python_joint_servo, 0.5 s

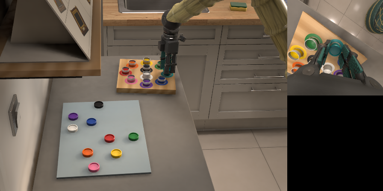R joints 149 11 -60 109 29 -49 -78, 449 -721 923, 1 -1 -100, 0 100 -1, 35. Torso joints 469. Camera 1083 715 1833, -28 -78 -56, -95 32 3
arm.servo_j([2.597, 0.185, -1.042, 1.902, 0.512, -0.859, -1.355])
arm.gripper.move(0.035)
torso.move(0.469)

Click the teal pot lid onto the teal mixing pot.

arm.servo_j([2.590, 0.195, -1.037, 1.906, 0.511, -0.848, -1.356])
arm.gripper.move(0.026)
torso.move(0.468)
